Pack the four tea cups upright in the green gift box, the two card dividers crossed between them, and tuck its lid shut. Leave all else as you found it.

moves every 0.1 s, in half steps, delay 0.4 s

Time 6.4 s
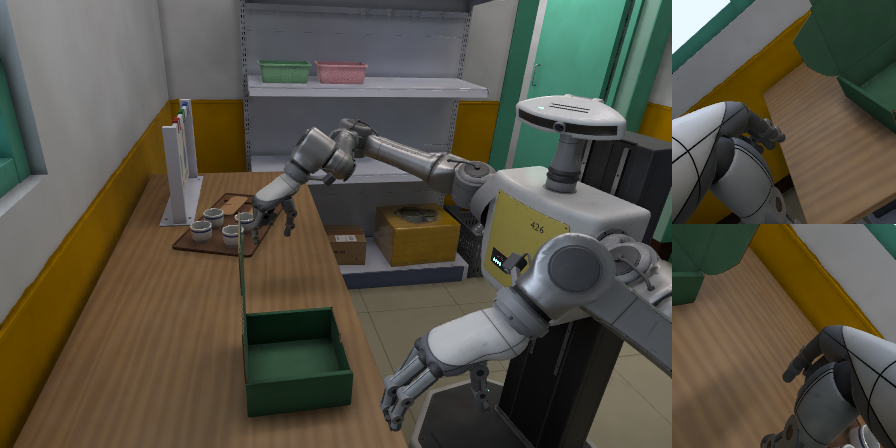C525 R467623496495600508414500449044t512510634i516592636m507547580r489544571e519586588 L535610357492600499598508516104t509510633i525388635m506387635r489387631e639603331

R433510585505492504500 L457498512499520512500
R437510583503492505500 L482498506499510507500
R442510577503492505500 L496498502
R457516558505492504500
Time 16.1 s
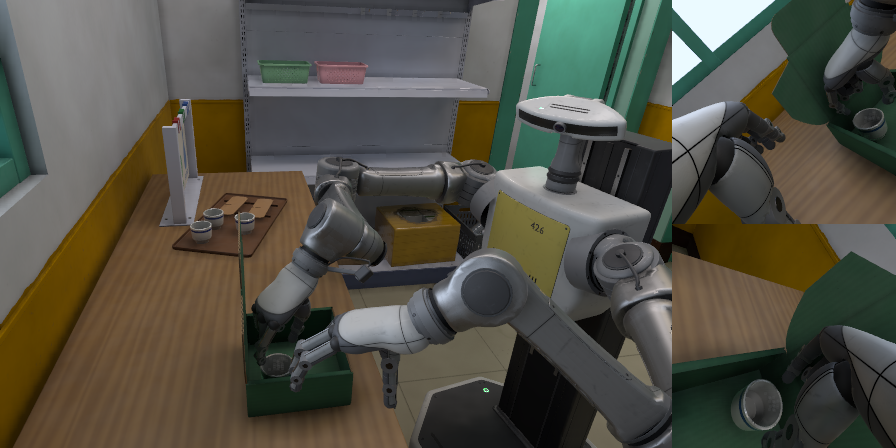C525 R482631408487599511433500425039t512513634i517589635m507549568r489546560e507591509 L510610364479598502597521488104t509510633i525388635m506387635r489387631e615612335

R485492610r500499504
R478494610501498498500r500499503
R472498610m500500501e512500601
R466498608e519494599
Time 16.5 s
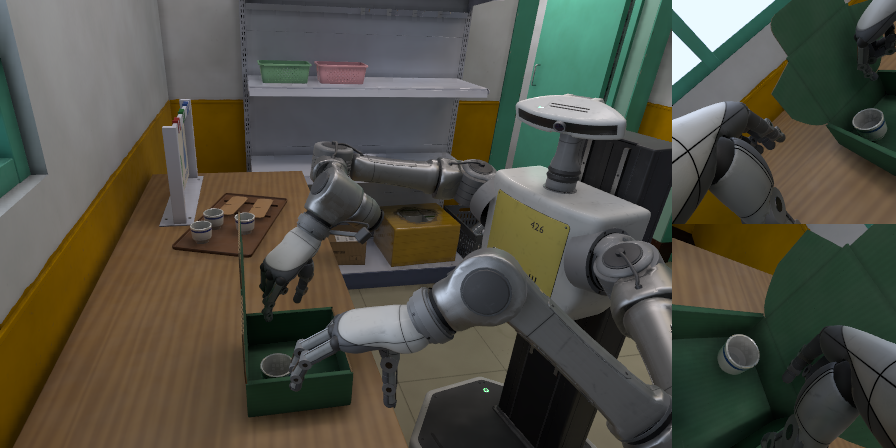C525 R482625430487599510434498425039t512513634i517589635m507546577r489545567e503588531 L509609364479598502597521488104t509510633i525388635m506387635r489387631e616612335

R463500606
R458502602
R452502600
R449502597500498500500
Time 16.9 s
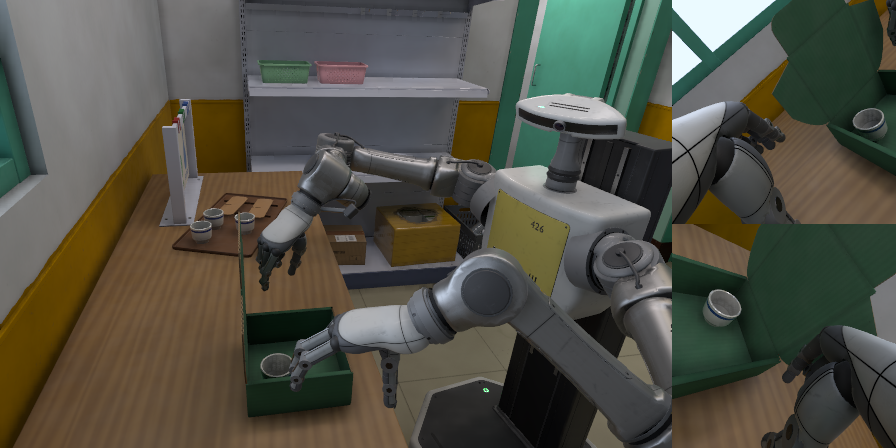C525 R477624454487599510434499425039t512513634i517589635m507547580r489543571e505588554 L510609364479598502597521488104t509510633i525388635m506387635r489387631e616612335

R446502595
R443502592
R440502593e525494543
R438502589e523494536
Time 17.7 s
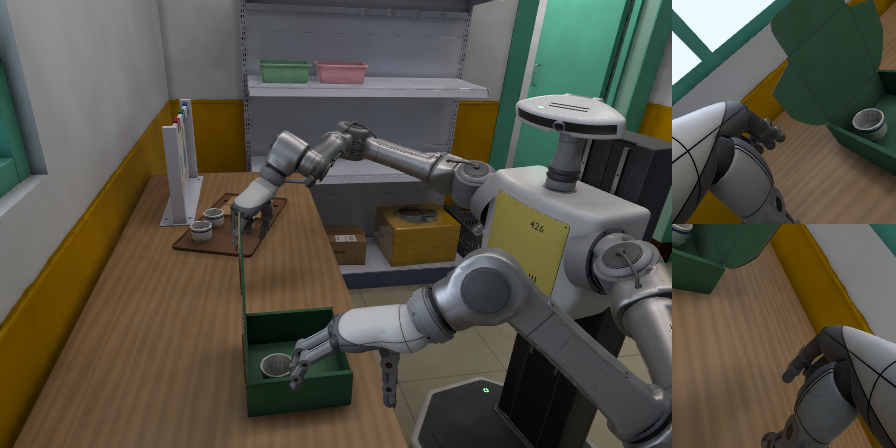C525 R454626496487599510435499424039t512513634i517589635m507547580r489543571e518587587 L509609364479598502597521488104t509510633i525388635m506387635r489387631e616612335

R430500580502498501500
R427500577
R428502576
R429504574502498501500e481506470
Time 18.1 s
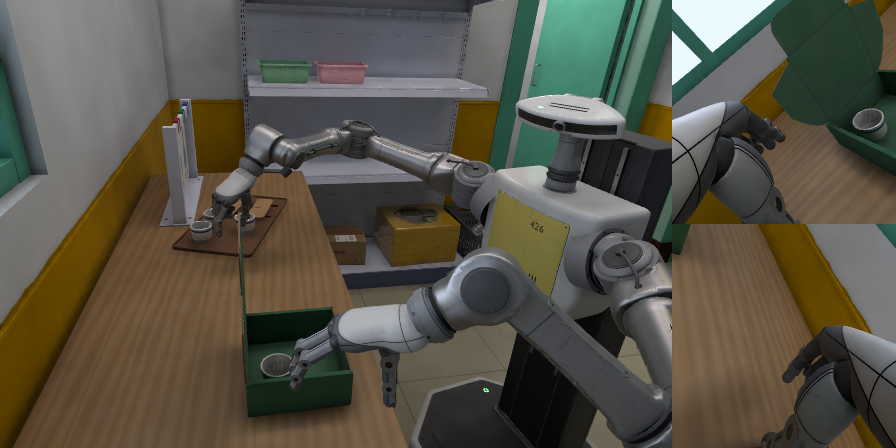C525 R438627515488599510436500423039t512513634i517589635m507547580r489543571e521587592 L509609364479598502597521488104t509510633i525388635m506387635r489387631e616612335

R433506569
R450508550
R471510528503500502500
R489506511
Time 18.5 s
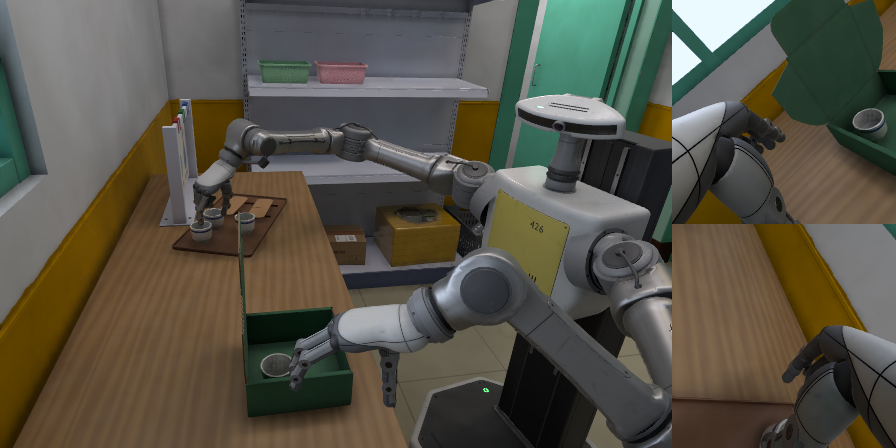C525 R422628532488599510437500422039t512513634i517589635m507547580r489543571e519589590 L509609364479598502597521488104t509510633i525388635m506387635r489387631e616612335

hold
hold
hold
hold
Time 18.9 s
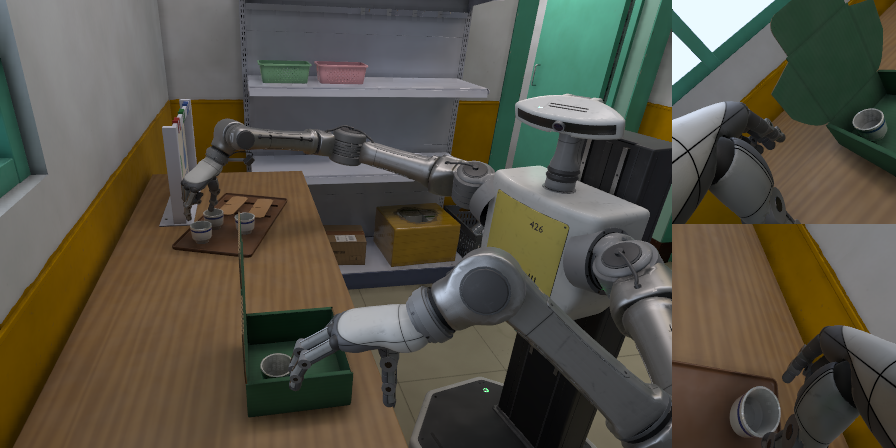C525 R412630541487599511438500422039t512513634i517589635m507547580r489543571e515591584 L509609364479598502597521488104t509510633i525388635m506387635r489387631e616612335

hold
hold
R502496497
hold
R504498498
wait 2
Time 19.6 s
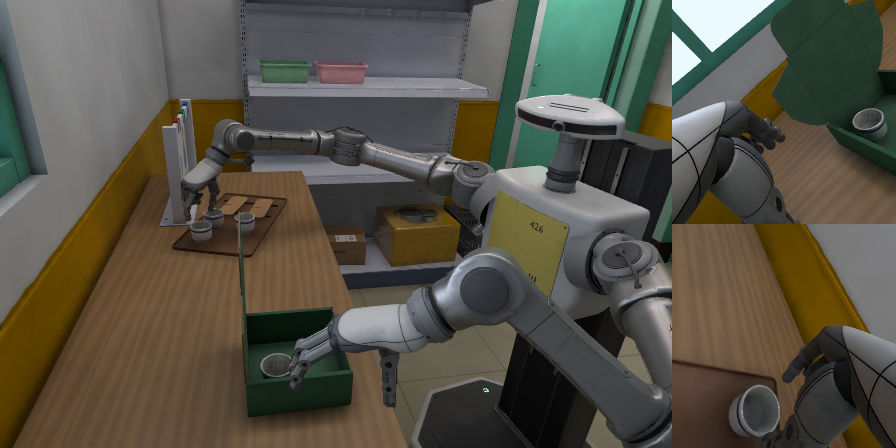C525 R412630541487598511438500422039t512513634i517589635m507547580r489543571e515591584 L509609364479598502597521488104t509510633i525388635m506387635r489387631e616612335

R503510500t500497500i500503500
R503524500
R503536500
R503542500
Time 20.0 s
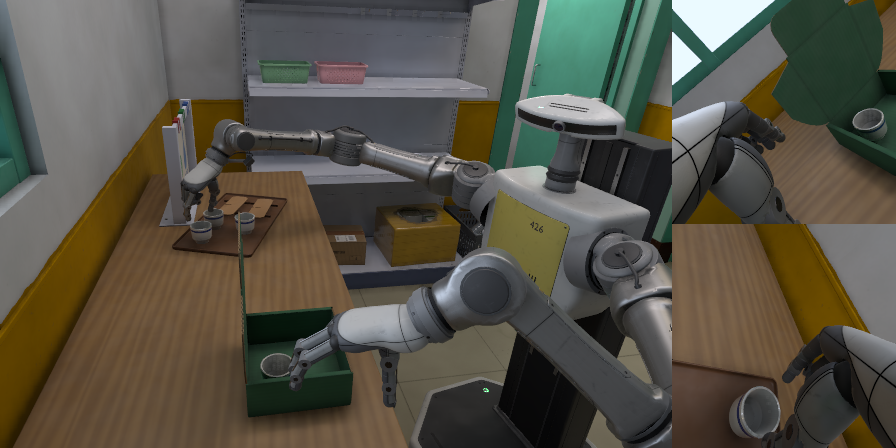C525 R412630541487598511438500422039t512513634i517589635m507547580r489543571e515591584 L509609364479598502597521488104t509510633i525388635m506387635r489387631e616612335

R503538500
R503530500
R503514500
R503502500
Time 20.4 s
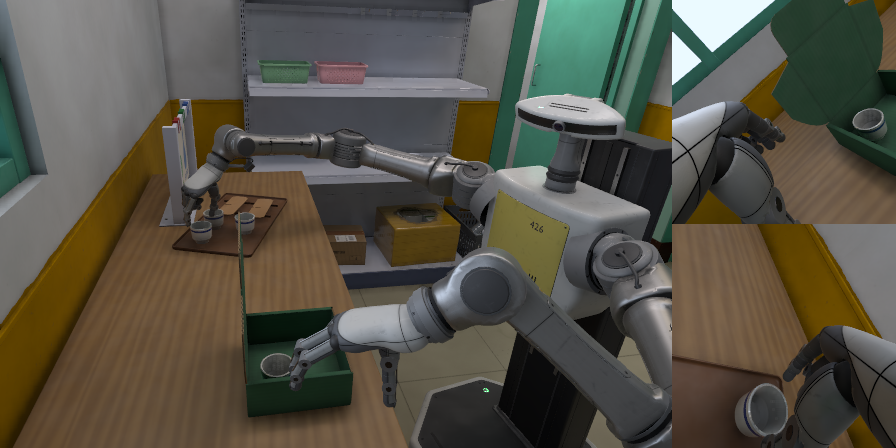C525 R412635541487598511438501422042t512510634i517592635m507547580r489543571e515593585 L509609364479598502597521488104t509510633i525388635m506387635r489387631e616612335

hold
hold
R503500500t500502500i499496500
Rt501505500i500493500
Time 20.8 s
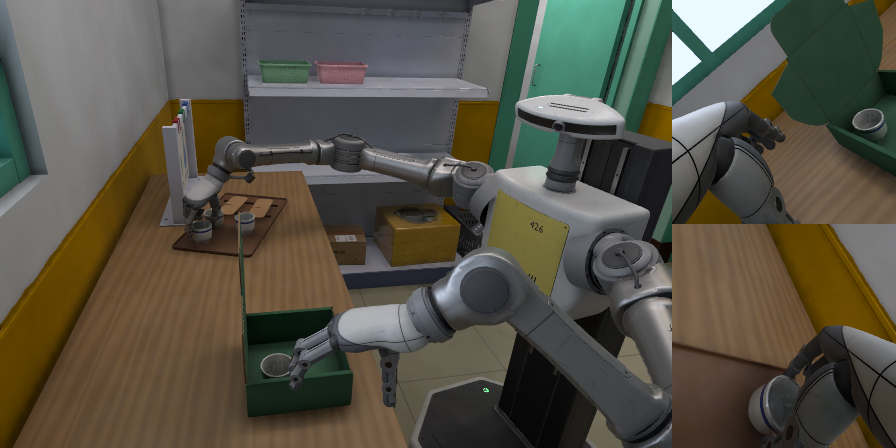C525 R412642541487598511438500422043t512510634i517592635m507547580r489543571e516596585 L509609364479598502597521488104t509510633i525388635m506387635r489387631e616612335

Rt502509500i500490500
Rt501510500i500494500
Rt501504500i500499500
R503494500t499501500i500496500
R503480500t499504499i501490499m500500497r500500497
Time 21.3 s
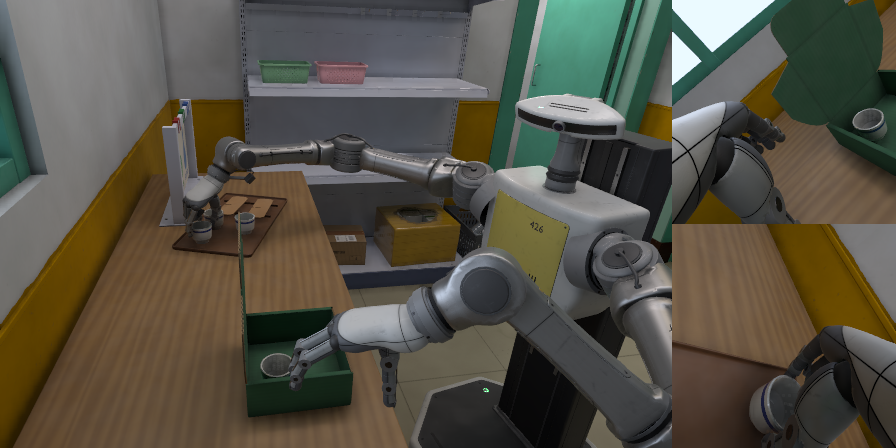C525 R412642541487598511438500422038t512513634i516587635m507547580r489543571e516597585 L509609364479598502597521488104t509510633i525388635m506387635r489387631e616612335

R504464498t500508499i502487498
R510446485499500502500t500510499i501490499m500500496r500500497e496476492
R517434465499498502500t501513499i501489499m500500497r500500497e497472490
R532440443499498502500t501513499m500500497r500500497e501474496
R548454423498498503500t501513499m500500497r500500497
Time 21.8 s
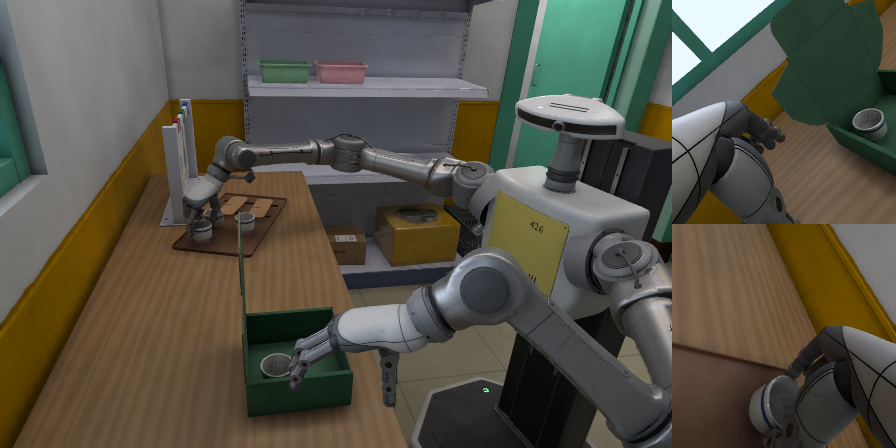C525 R412641541487598511438500422034t513515634i516584636m507547579r489543570e516596585 L509609364479598502597521488104t509510633i525388635m506387635r489387631e616612335

R558466416t501512498m500500497r500501497
R564474418499498502500t501512498m500500497r500501497
R569480419t501512499m500500497r500501497
R570484420497498500500t501512499m500500497
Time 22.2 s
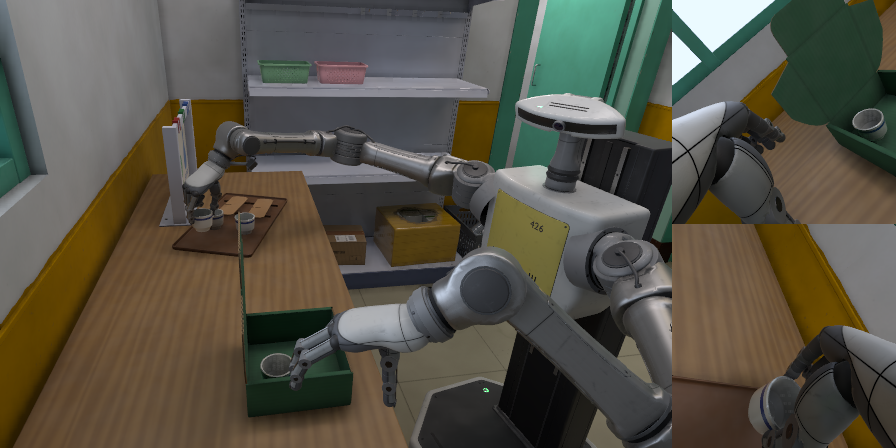C525 R416629533486598510438499421034t513515634i517583636m507547575r489543566e516590585 L509609364479598502597521488104t509510633i525388635m506387635r489387631e616612335

R572486422t501511499m500501497r500501498e498490493
R573486423497498500500t501512499
R575488424t501512499m500501499r500502499
R575490424499498502500t501512499m500501499
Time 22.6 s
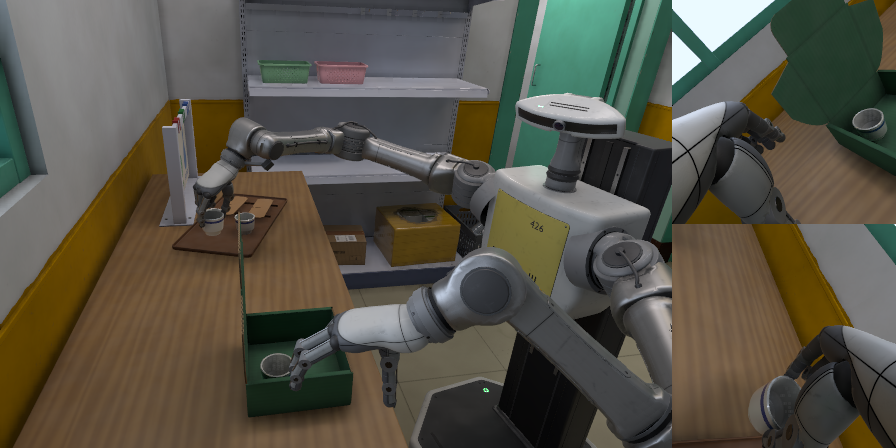C525 R429623515484598510439498421033t513515634i517583636m507547571r489544563e518588587 L509609364479598502597521488104t509510633i525388635m506387635r489387631e616612335

R575492424t501512499
R576492422t501512499
R575494424
R573494423e477496454
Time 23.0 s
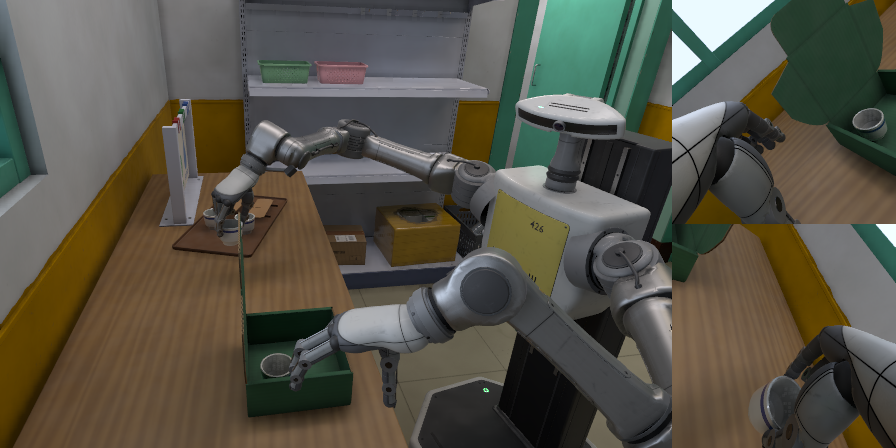C525 R445621498483598508440496420034t513515634i517583636m507548568r489546561e518586586 L509609364479598502597521488104t509510633i525388635m506387635r489387631e616612335

R570494420e475496445
R569494419e474496436
R564496415e474494426
R561496413500498497500
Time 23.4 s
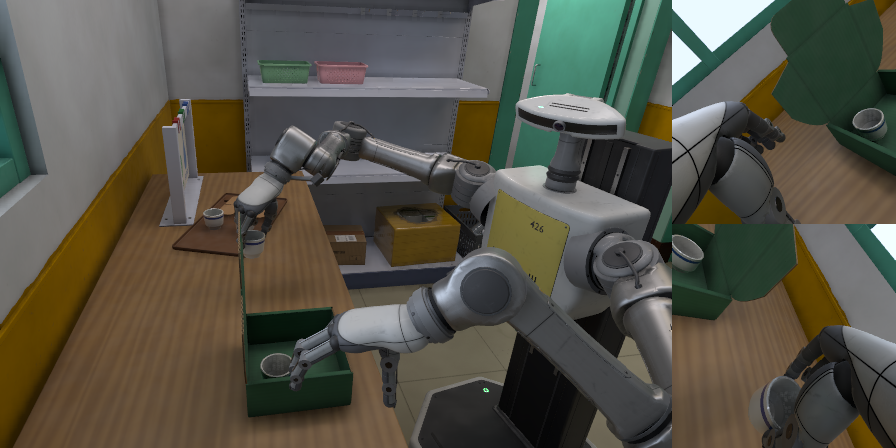C525 R461620481482598508440495420034t513515634i517583636m507549568r489547560e514586580 L509609364479598502597521488104t509510633i525388635m506387635r489387631e616612335

R552496408
R543496404501498498500
R528498400501498498500
R511500399501500498500
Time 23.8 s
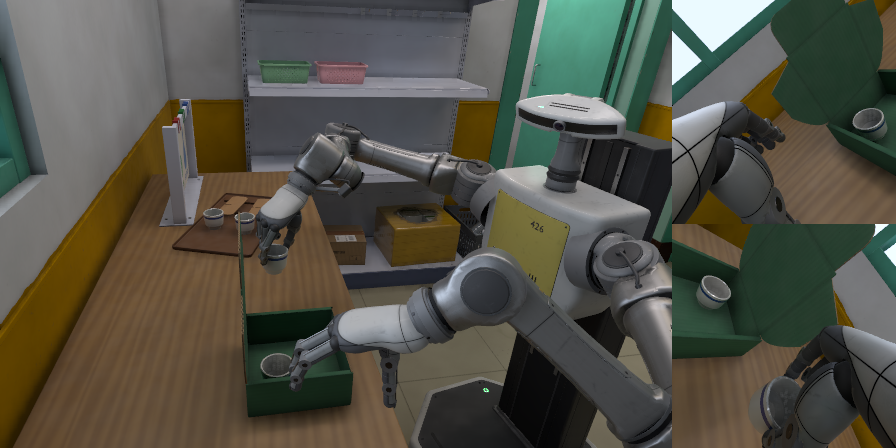C525 R475619462482598508440495420034t513515634i517583636m507549568r489547560e509584567 L509609364479598502597521488104t509510633i525388635m506387635r489387631e616612335

R488504405500500497500
R473508415500500497500
R470512444501500498500
R478514473e503504464
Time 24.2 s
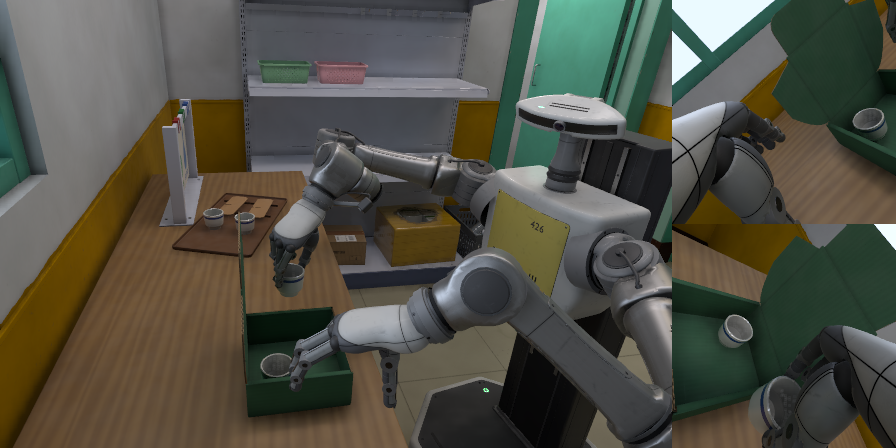C525 R484619441484598509441498419034t513515634i517583636m507549568r489547560e504584546 L510610364479598502597521488104t509510633i525388635m506387635r489387631e616612335

R486508492
R497500500
hold
R500498503
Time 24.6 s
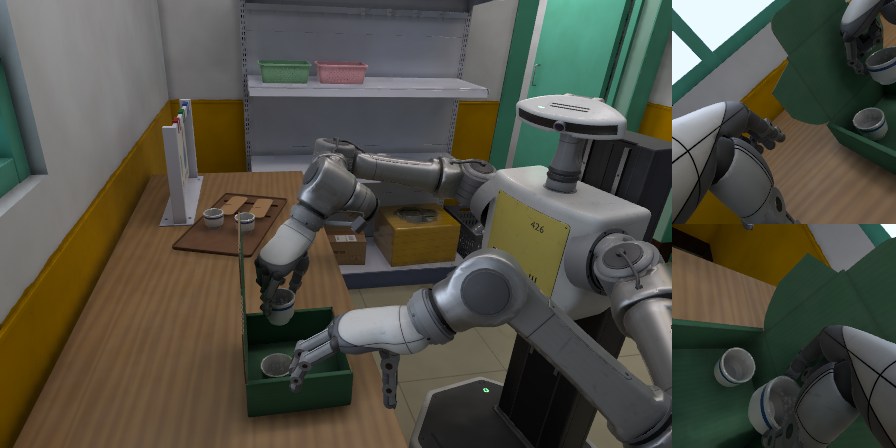C525 R480621423487598511441501419034t513515634i517583636m507549568r489547560e504585526 L509610364479598502597521488104t509510633i525388635m506387635r489387631e616612335

R500502503
R500512503
R500528503
R500550503
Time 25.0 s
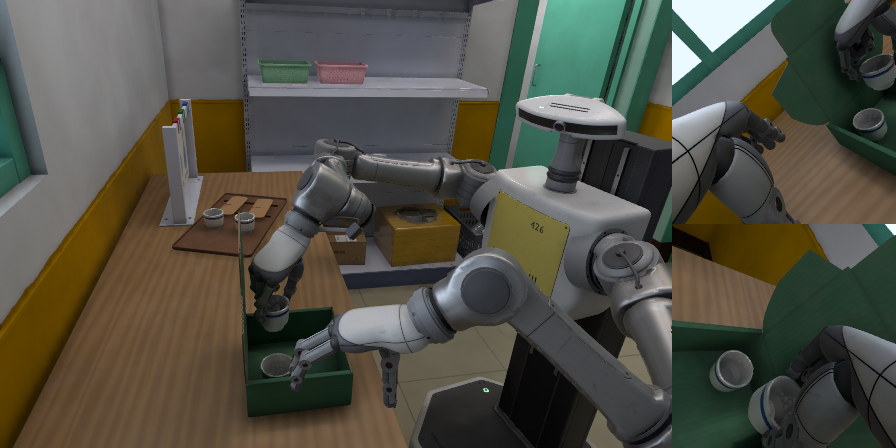C525 R479622421486598511441500419034t513515634i517583636m507549568r489547560e504585525 L510609364479598502597521488104t509510633i525388635m506387635r489387631e616612335

R502568501
R502566501
R502554504
R502538504
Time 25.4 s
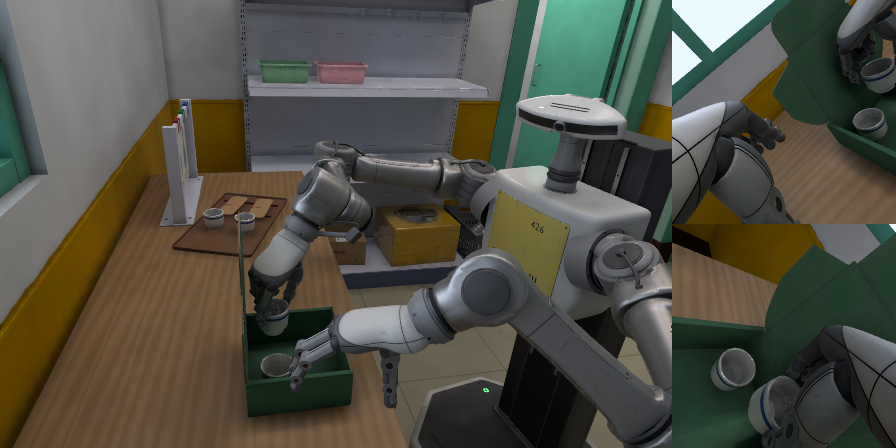C525 R478625421486598510441500419034t513515634i517583636m507549568r489547560e504587525 L510609364479598502597521488104t509510633i525388635m506387635r489387631e616612335

R500522503
hold
R502500501
hold
